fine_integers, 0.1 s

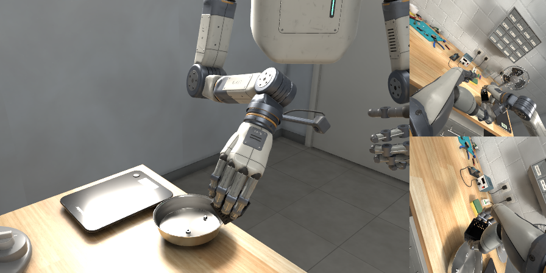R 427 -157 124, 3 -34 -94, 98 -16 9, 47, tips 14 14 124, 21 78 125, 4 75 126, -12 73 122, -27 73 109. L 412 68 270, -26 -94 -22, -97 25 5, 96, tips 15 12 123, 21 -106 124, 4 -106 125, -13 -107 122, -28 -104 102. Camera 1006 -165 506, -91 -7 -40, -8 100 -1
42722,-15689,12437,21839,18219,-2771,4746,1446,1371,12417,2050,7760,12527,448,7475,12557,-1247,7270,12160,-2738,7316,10939,41201,6821,27030,11785,-14673,8888,9600,1505,1196,12310,2112,-10563,12425,396,-10616,12531,-1256,-10692,12153,-2814,-10436,10223

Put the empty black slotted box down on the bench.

43172,-14921,11778,22995,18254,-719,3258,1387,2875,12218,2018,7107,12474,417,6819,12339,-1237,7095,12128,-2728,7350,10938,41210,6823,27028,11785,-14675,8888,9600,1504,1196,12310,2112,-10563,12425,396,-10616,12531,-1257,-10692,12153,-2815,-10436,10223
